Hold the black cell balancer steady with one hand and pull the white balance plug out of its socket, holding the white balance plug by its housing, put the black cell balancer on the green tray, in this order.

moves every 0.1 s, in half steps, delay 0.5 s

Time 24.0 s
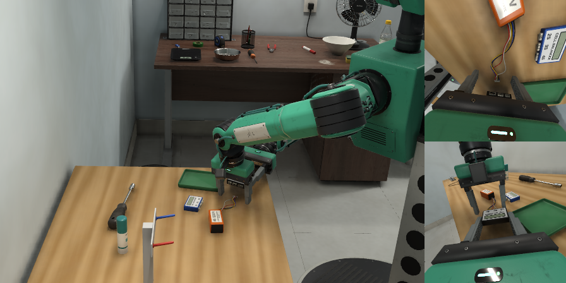C525 R526698609449523417415499552059e610689729 L521703593510598517414500551076e569607520

L514504525
L512502515
L507500508
hold
L502498501
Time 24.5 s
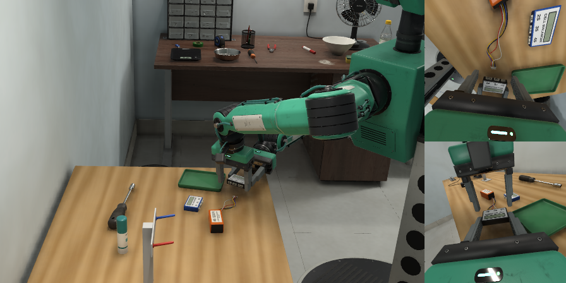C525 R526698609449523417415499552059e610690729 L521697600509598515415500552076e565609521

hold
hold
L503498499499500502460
L503498499499500502460
L502498501500500500460
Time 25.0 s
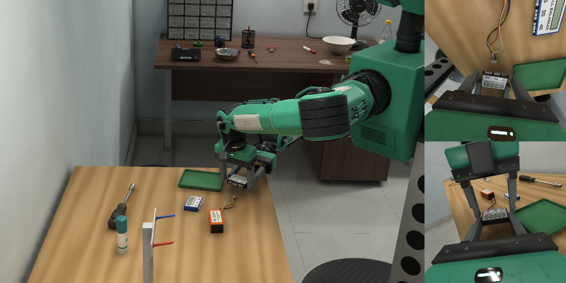C525 R526698609449523417415499552059e610690729 L523698604509598515415500552076e562610522

L502498501500498500490
L502498501500498500490
L503498499500500500490
hold
hold
hold
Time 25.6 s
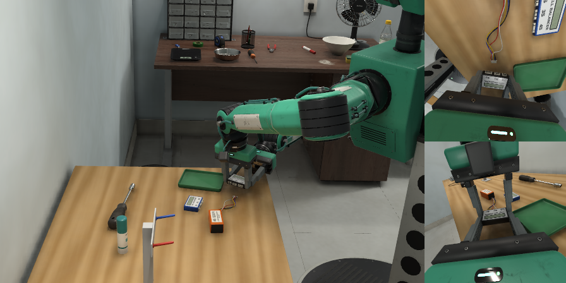C525 R526698609449523417415499552059e610690729 L523699604509599515415500552059e562610522

L502498501
hold
hold
R503496499499500502519
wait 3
R508496511
R520490528
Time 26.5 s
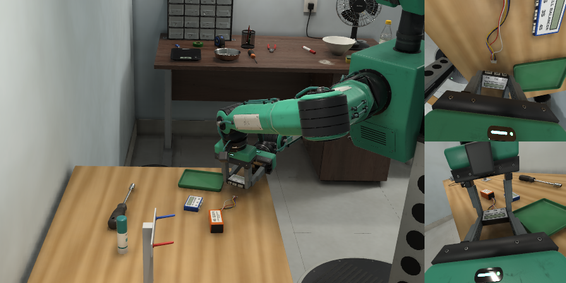C525 R526698609449523417415499552059e610689729 L523699604509599515415500552059e562610522

R532480548 L496492504500496500500
R542466564 L484480510499488502500
R544456569e527488572 L464478518499480502500
R543446566e523476570 L442484527499472502500
R535444556e519476556 L427494533497468501500
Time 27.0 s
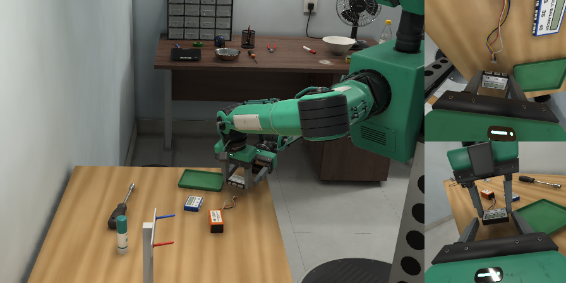C525 R527698611449523417415499552078e610690730 L523699604509599515414500552059e562610522

R527446540e511478541 L424502536497466501500
R518460522e502482523 L433510531499472502500
Re497490510 L447514525499480502500
L465514516499490502500
R503498499 L481514511502496501500
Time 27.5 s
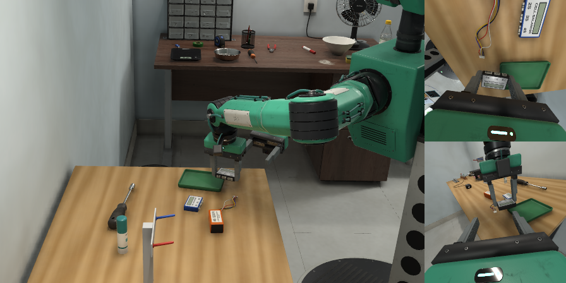C525 R538687628449523417415499552078e618690746 L513695609506599515407500536059e557613524

L493508505
L499502502
hold
hold
L503498499
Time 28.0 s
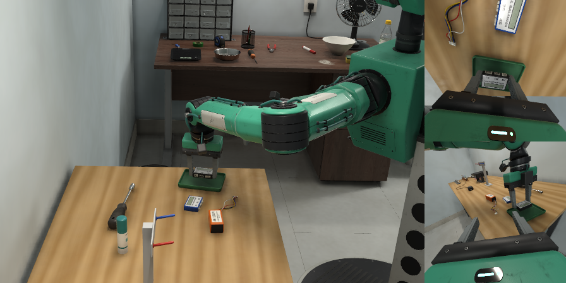C525 R540681632449523417415499552078e620687752 L498699615503599515402500518059e544622530

L503502499
L503506499
L502508501
L502508501
L503506499
L503506499
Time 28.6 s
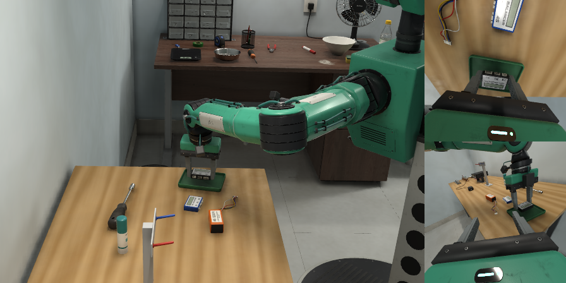C525 R540681632449523417415499552078e620687752 L497700616503599516402500517059e543622531

L504508500
L504508500
L503504499
L502502501
L502502501
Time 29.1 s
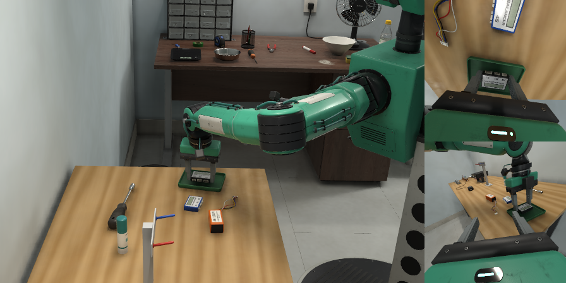C525 R540681632449523417415499552078e620687752 L497703616503599516402500517059e542623531

L502502501
L503498499
hold
hold
hold
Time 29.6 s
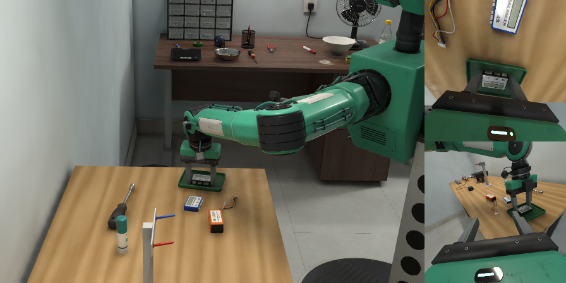C525 R540681632449523417415499552078e620687752 L497705616503599516401500517059e542623531

hold
hold
L502498501500500500511
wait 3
L503488499
L503470499
L504448497
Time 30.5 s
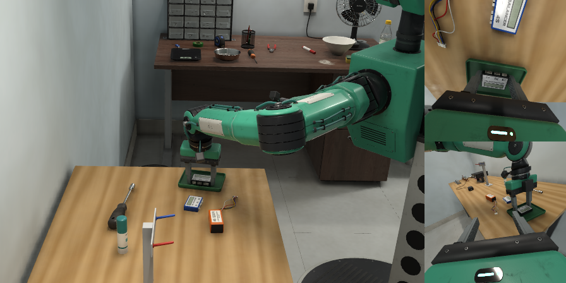C525 R540681632449523417415499552078e620687752 L497705616503599516402500517070e542623531

L508432493
L510424489
L512422486
L514430485
L515444483498500499500
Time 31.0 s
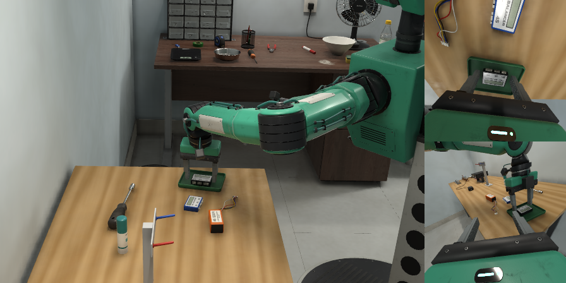C525 R540681632449523417415499552078e620687752 L497701616503599516402500517070e543622531

L511462488
L505482494
hold
hold
hold
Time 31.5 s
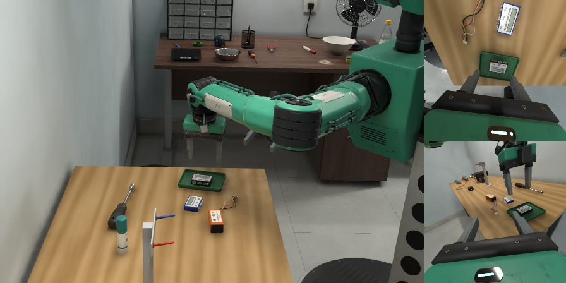C525 R540681632449523417415499552078e620687752 L500682612503599516402500517070e549618527

hold
hold
hold
hold
hold
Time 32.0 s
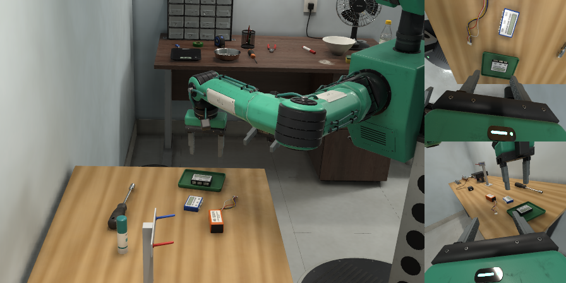C525 R540681632449523417415499552078e620687752 L500678611503599515401500517070e551617526

hold
hold
hold
hold
hold
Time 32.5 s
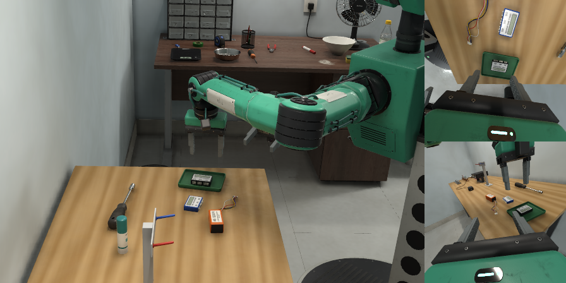C525 R540681632449523417415499552078e620687752 L501678611503599515401500517070e551617526

done
